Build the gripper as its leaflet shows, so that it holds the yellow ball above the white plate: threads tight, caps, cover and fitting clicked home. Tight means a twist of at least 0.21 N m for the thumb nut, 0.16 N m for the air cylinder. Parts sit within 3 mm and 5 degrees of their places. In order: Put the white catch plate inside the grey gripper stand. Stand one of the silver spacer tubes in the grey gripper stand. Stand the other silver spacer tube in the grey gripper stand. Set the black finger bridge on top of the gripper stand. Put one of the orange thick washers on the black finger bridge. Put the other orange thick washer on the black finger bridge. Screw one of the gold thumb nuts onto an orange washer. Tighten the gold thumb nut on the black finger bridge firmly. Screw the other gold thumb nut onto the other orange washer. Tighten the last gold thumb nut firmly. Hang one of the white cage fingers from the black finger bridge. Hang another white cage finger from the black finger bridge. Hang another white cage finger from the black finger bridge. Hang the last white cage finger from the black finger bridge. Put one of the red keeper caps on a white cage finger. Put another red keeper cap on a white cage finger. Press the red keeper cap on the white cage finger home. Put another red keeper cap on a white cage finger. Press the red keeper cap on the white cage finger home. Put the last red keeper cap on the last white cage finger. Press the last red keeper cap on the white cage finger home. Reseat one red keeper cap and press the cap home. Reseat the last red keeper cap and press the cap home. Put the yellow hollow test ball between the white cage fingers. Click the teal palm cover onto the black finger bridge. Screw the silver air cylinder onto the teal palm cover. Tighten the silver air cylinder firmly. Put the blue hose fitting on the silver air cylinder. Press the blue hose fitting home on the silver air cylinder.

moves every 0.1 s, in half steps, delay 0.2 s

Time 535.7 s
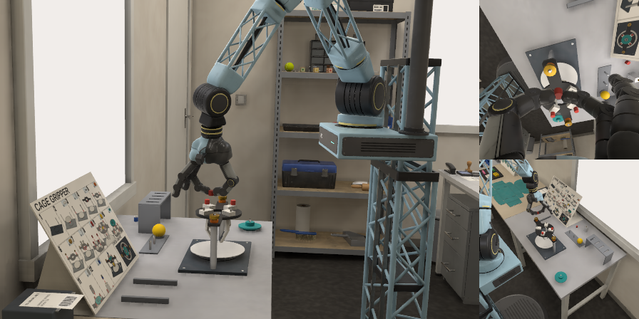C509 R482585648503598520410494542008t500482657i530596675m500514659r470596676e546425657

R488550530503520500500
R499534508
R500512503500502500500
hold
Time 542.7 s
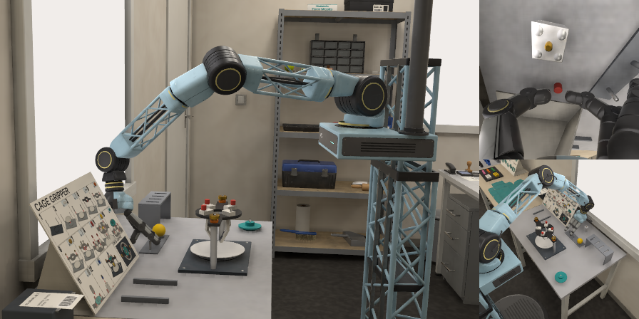C509 R410641673512597477597493522024t500474658i530625657m500522659r470621660e489499673

R498508501r500502498
hold
Ri500502498
hold
Rt500501502i500499501m500498500
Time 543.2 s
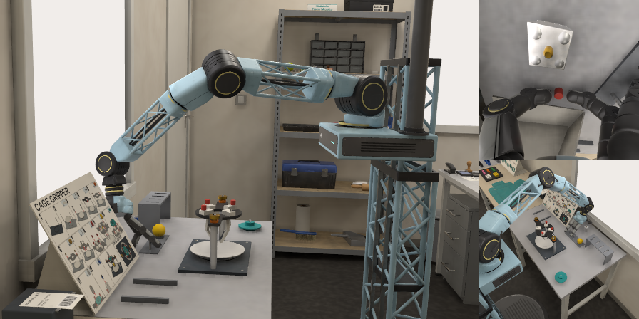C509 R410643673512597477597493521024t500475657i530626656m500523660r470625657e489501673

Rt500504501i500499501m500495500
Rm500495500
Rt500504501m500495500
Rm500495500
Rt500502501m500495500
R503504500t500498500m500499499
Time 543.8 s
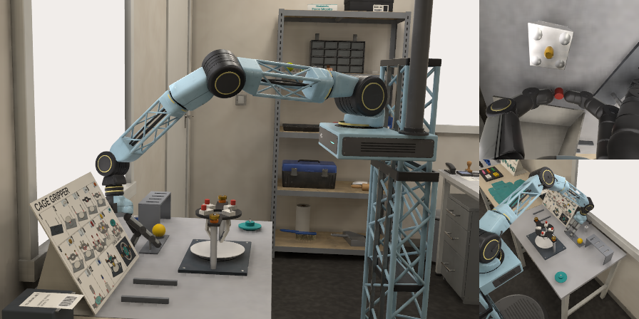C509 R409643673512597477597493521014t500479657i530625656m500517660r470625657e489501674

Rt500504497i500497502m500491494r500497503
Rt500510494i500494505m500481488r500493506
Rt500515492i500493506m500476485r500493506
Ri500493506m500478487r500492506
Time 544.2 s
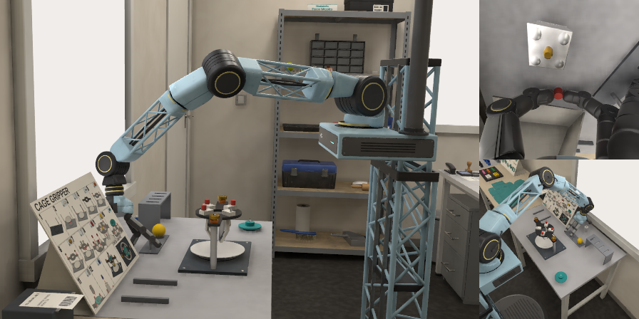C509 R410643673512597477597493521011t500480656i530625657m500514659r470623658e489501673

Rt500516492i500493506m500477486r500492506
Ri500493506r500492506
Rt500515492r500492505
Ri500493506m500476485r500492505
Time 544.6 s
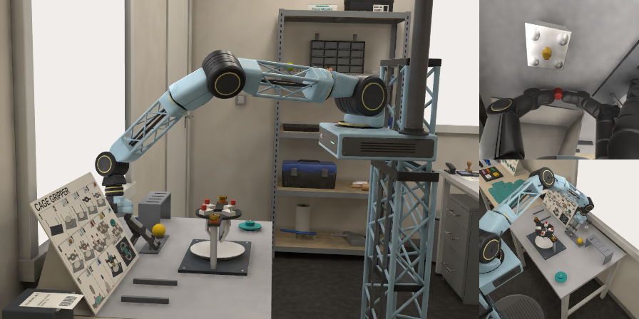C509 R410643673513597477597492521009t500481656i530624658m500513659r470613666e489501673

R500500500r500493504
R500480503r500492504
R502454503498498501500
R516418511498494501500i500492506r500494503e519428488
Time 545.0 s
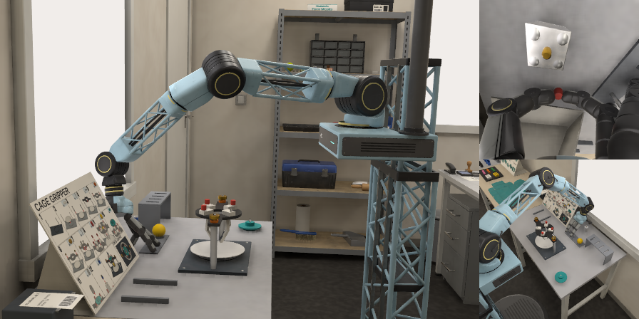C509 R410643673513597477597492521009t500481656i530622659m500514659r470604672e489500673

R533394517500490500500i500492506r500494502
R551384514500486500500i500492506
R568392506500484500500i500492505
R583404496502484499500
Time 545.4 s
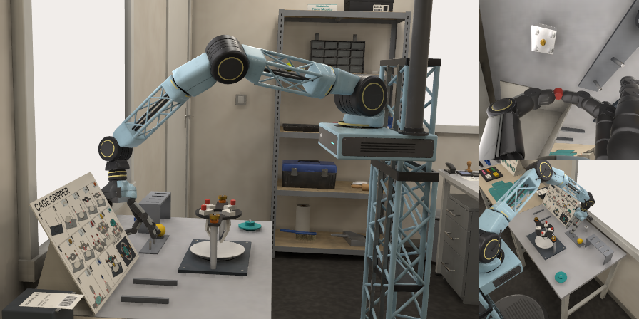C509 R414625676513597477596494526009t500481656i530612667m500514659r470595676e495480671

R596412487502482496500
R605422482502480496500i500496502e568404470
R609432481500480497500i500495503e572410472
R614444475500480497500
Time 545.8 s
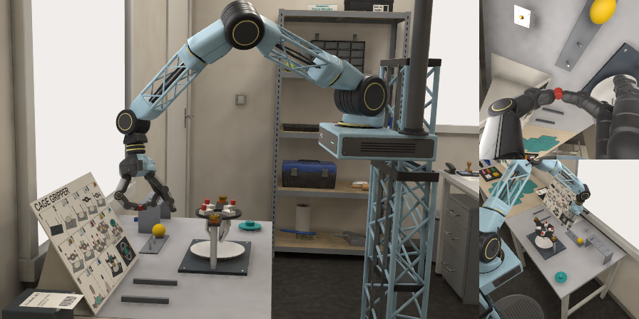C509 R432605674515597479592494538009t500481656i530605672m500514659r470594676e508457666

R618450472500480497500i500496502
R620458468502480496500
R621466467502482496500
R624474465500482497500
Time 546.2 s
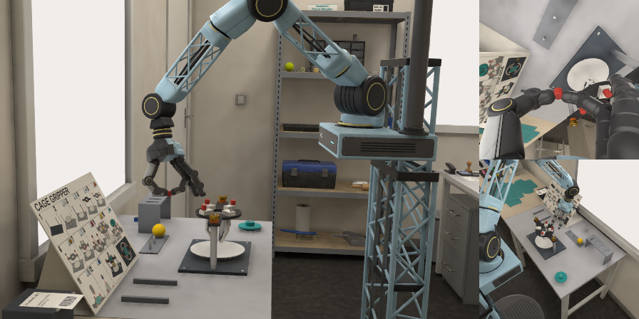C509 R456593669517597481586495550009t500481656i530599675m500514659r470594676e524439663

R624482465502482499500i500498500
R624498465502484499500
R617514465500486497500i500497501e552474480
R586530474500490497500e526496478
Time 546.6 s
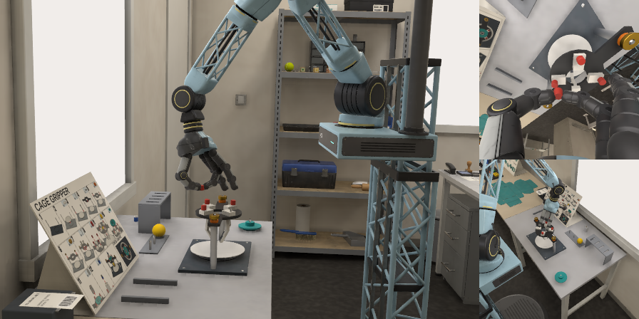C509 R482588662519597484579494561009t500481656i530597675m500514659r470594676e539427662

R551538484500492497500e501512482
R522528493e493512491
Re496506495
hold
